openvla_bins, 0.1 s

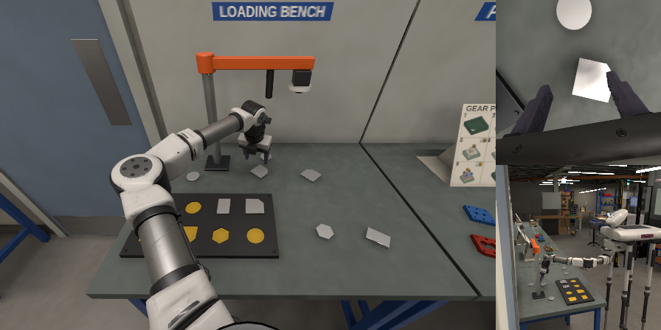R 34 -26 785, 9 58 81, 93 24 -27, 68. Base. Head 0 39. Camera 1401, 0 -78 -63

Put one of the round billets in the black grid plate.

137 121 143 133 135 131 158 128 128 128 128 128
